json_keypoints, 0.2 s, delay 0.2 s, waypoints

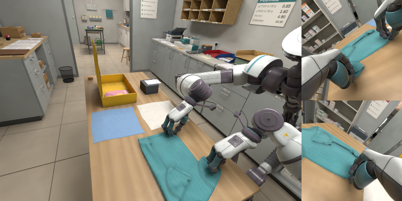R 735 -122 19, 6 1 -100, 100 0 6, 5, tips 22 49 150, 29 72 152, 6 76 153. L 665 103 18, 5 0 -100, -100 -1 -5, 1, tips 23 -52 149, 30 -71 152, 6 -76 152. Base. Camera 1088 315 525, -37 -77 -52, -92 39 7
{"right": {"points": [728.6, -122.4, 138.5, 723.1, -121.8, 18.0, 747.8, -121.7, 19.4], "thumb": [22.4, 48.9, 149.8], "index": [29.5, 71.8, 152.3], "middle": [5.7, 76.3, 152.8]}, "left": {"points": [658.7, 102.5, 138.2, 654.2, 103.0, 17.8, 675.3, 103.2, 18.8], "thumb": [22.6, -51.9, 148.6], "index": [29.8, -71.2, 151.7], "middle": [5.9, -75.7, 152.3]}, "base": [0.0, 0.0, 0.000]}

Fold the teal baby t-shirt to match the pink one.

{"right": {"points": [735.0, -121.5, 138.6, 730.4, -121.3, 18.3, 750.4, -121.3, 19.2], "thumb": [23.8, 61.3, 145.9], "index": [29.2, 62.5, 150.0], "middle": [5.7, 71.9, 151.4]}, "left": {"points": [664.0, 102.4, 139.3, 660.2, 102.7, 18.9, 680.2, 102.9, 19.9], "thumb": [23.5, -60.9, 146.1], "index": [29.0, -63.2, 150.0], "middle": [5.8, -69.9, 151.7]}, "base": [-0.2, 0.4, 0.000]}
